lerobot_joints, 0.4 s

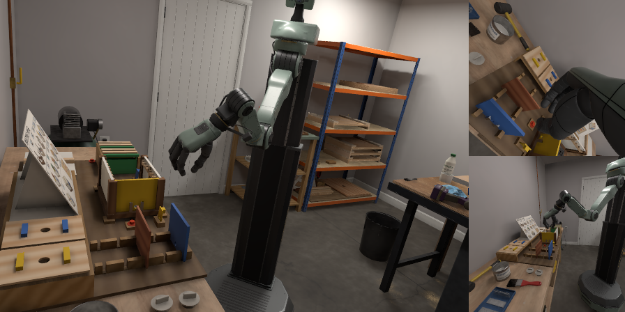R joints 2 41 83 -34 -100 15, 734 -137 309, -22 -25 -94, 79 -61 -3, 22, tips 20 36 148, 27 77 150, 5 77 150, -16 77 145. Torso joints 826. Base. Camera 1653 258 679, -92 -25 -29, -31 94 15
{"j1.pos": 1.9, "j2.pos": 40.5, "j3.pos": 83.4, "j4.pos": -34.2, "j5.pos": -99.6, "j6.pos": 15.3, "grip.pos": 19, "thumb_x.pos": 19.7, "thumb_y.pos": 35.8, "thumb_z.pos": 148.2, "index_x.pos": 27.2, "index_y.pos": 76.7, "index_z.pos": 149.8, "middle_x.pos": 4.7, "middle_y.pos": 76.7, "middle_z.pos": 149.6, "ring_x.pos": -16.2, "ring_y.pos": 77.2, "ring_z.pos": 145.5, "t1.pos": 826.1, "forward.pos": 0.0, "left.pos": 0.0, "turn_left.pos": 0.0}

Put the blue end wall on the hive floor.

{"j1.pos": -0.6, "j2.pos": 39.3, "j3.pos": 67.4, "j4.pos": -43.1, "j5.pos": -91.4, "j6.pos": 20.7, "grip.pos": 19, "thumb_x.pos": 19.7, "thumb_y.pos": 36.0, "thumb_z.pos": 148.2, "index_x.pos": 27.2, "index_y.pos": 75.9, "index_z.pos": 149.9, "middle_x.pos": 4.7, "middle_y.pos": 76.8, "middle_z.pos": 149.6, "ring_x.pos": -16.1, "ring_y.pos": 76.5, "ring_z.pos": 145.5, "t1.pos": 826.2, "forward.pos": 0.0, "left.pos": 0.0, "turn_left.pos": 0.0}
